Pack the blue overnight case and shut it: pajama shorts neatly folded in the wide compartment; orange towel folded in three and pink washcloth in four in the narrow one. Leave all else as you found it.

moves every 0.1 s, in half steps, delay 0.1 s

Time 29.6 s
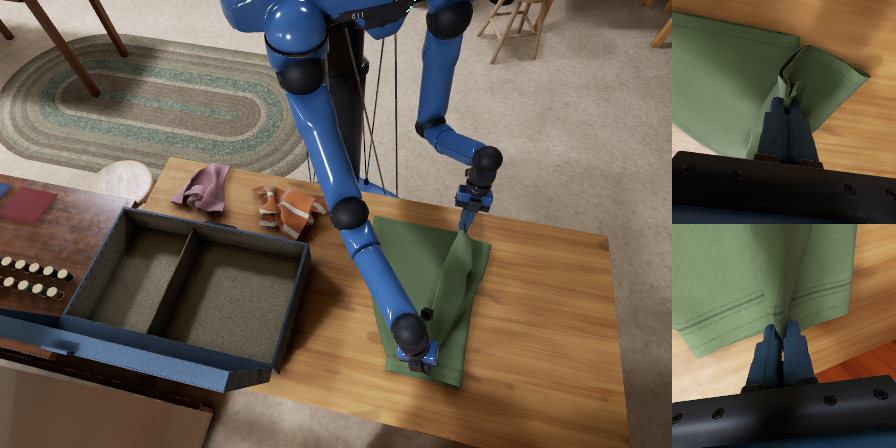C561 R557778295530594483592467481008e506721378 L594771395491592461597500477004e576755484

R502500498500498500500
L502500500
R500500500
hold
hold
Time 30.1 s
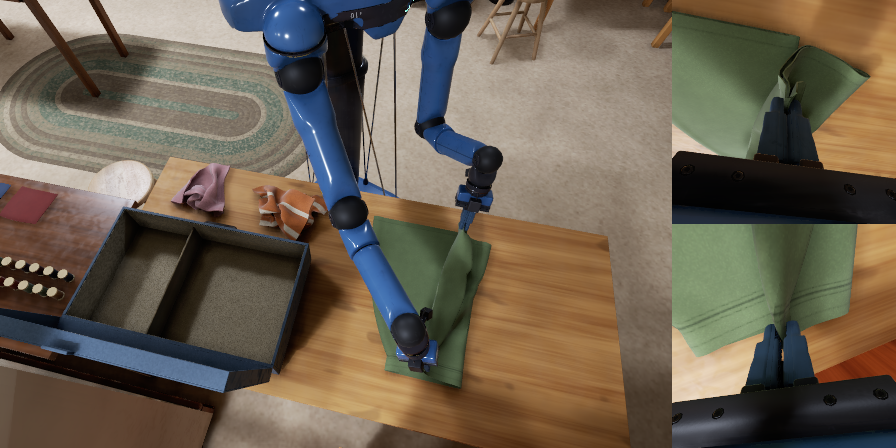C561 R556778295530594483592467481008e506720378 L594771395491592461597500477004e575755484

hold
R498500500 L492500501
R496500500 L482500505
R494500502500498498500 L473500508500498498500
R492502501498498496500 L465500507
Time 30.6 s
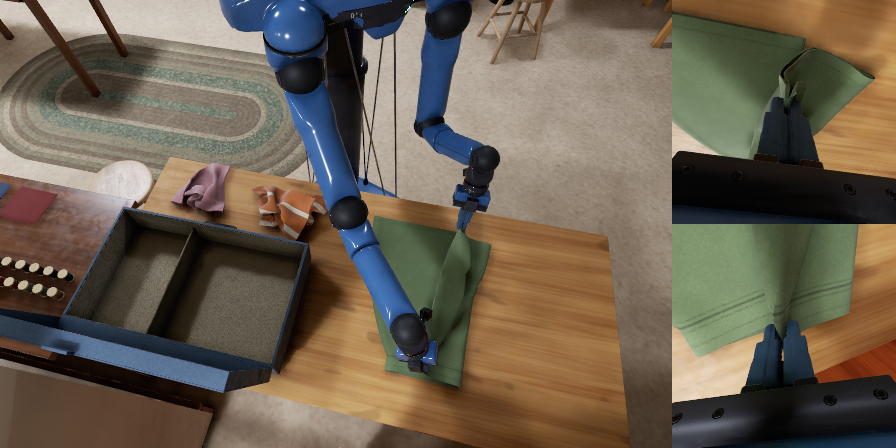C561 R556778295531594483592466481008e506720378 L592771396491592461597500477004e575755485

R492502501498498496500 L457502509500498498500
R490502499498498496500 L455504512
R490504501 L453506512500498498500
R492506503500498496500 L453506510502496498500
R492504501498498496500 L455508510
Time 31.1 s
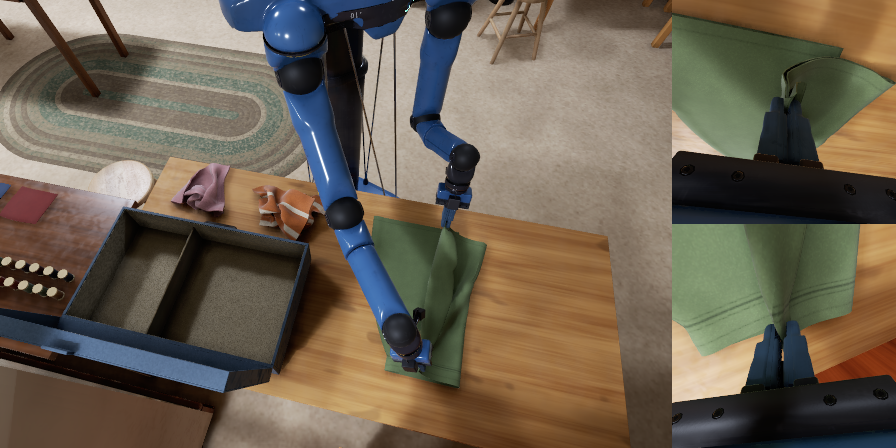C561 R554780296534592483591463483008e503723379 L580772399494592461598498479004e572755491

R490504499498498496500 L455508510500498498500
R490504501498498496500 L453510510500498498500
R490506503498498496500 L455510510500498498500
R490506503 L455510510500498498500
R490506501500498498500 L455510510500498500500
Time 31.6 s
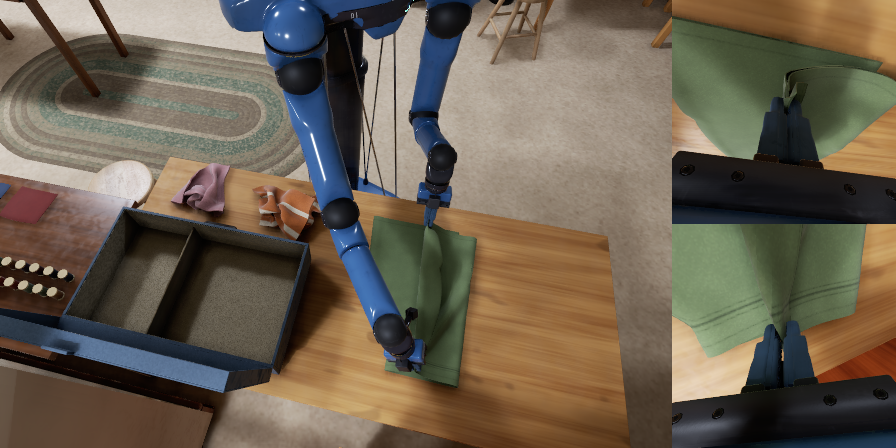C561 R551781296538591482590459486008e500725381 L568775401497592462598495482004e571755495

R490506501500496496500 L457512511502496500500
R490508501498496494500 L457514511502496498500
R490508501 L457514511502498498500
R490508503500498496500 L457516513504498498500
R492508503500498494500 L457520513504496498500
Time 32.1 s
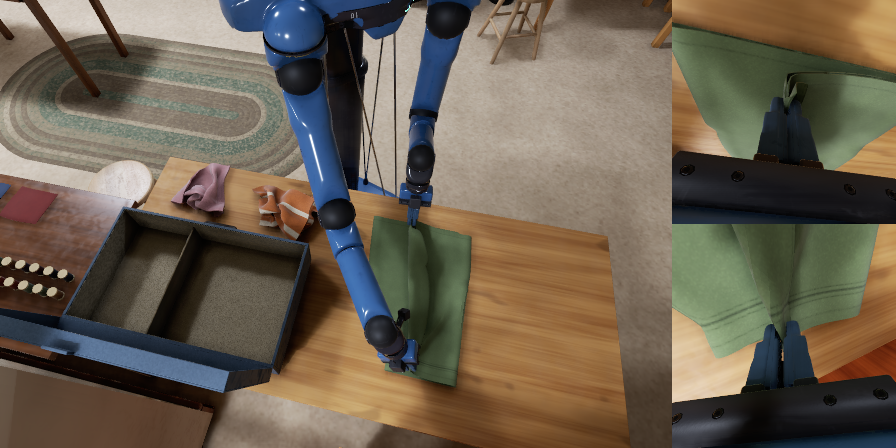C561 R548783296542589483589456488008e498727382 L555778404500593463599494484004e571755497

R490510503500498494500 L457522511504496498500
R490510503500498496500 L459522511504498498500
R490510501500498496500 L459522509502498498500
R492510503500498496500 L463522509502496498500
R492508503500498496500 L469520510504496498500
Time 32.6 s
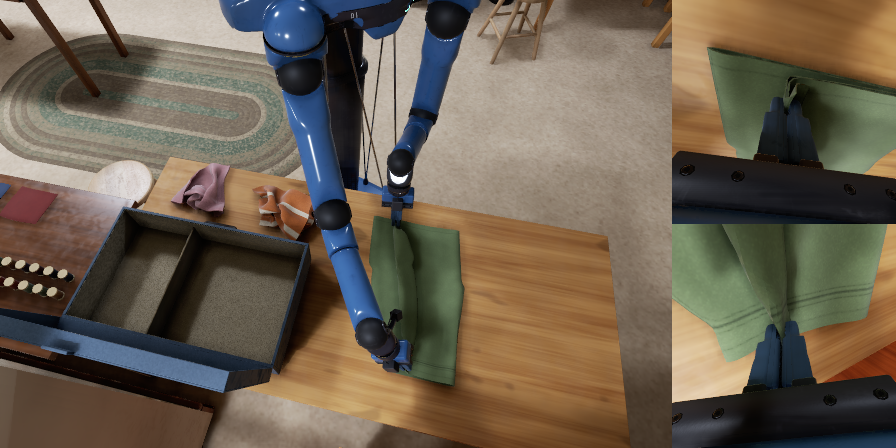C561 R546786297546587484587452490006e495728382 L544785406503594466599492488005e571755496

R494506502 L477516506
R496504502500498498500 L484512505
L490506503
R498500500
hold
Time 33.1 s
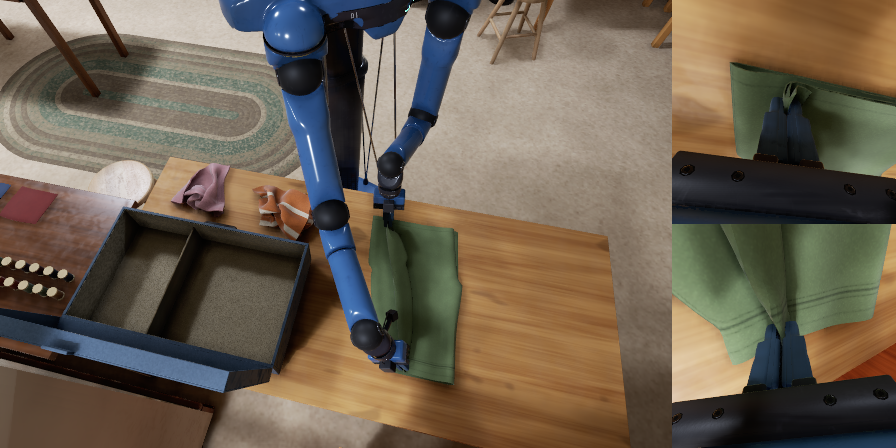C561 R545788297548586485586450491006e494729382 L539788407504595468599492489005e571755495

L500500502
hold
L500500502502500500503
R500498500500500502500 L498500502
R498496502500502506506 L496498502500500502508
R496494502501502508500 L496498502
R494494502501502510517 L496500502502500502519
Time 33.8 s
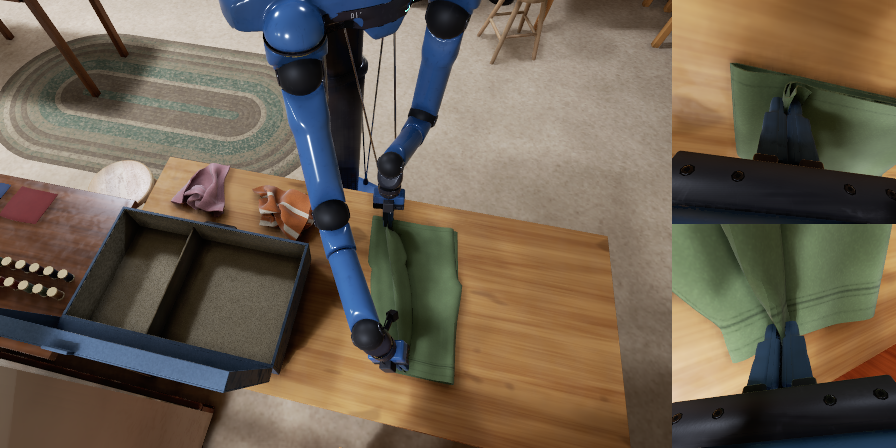C561 R544787297546587485587452491006e494729382 L539788408504595468599492488005e571755495

R492494501501502512500 L492500501502500504500
R490498503503500514514 L490498503502500504505
R488498503503500514500 L486498505502502506500
R486500505503502514500 L482498505501504508500
R479502506503502512500 L478500504503504510500
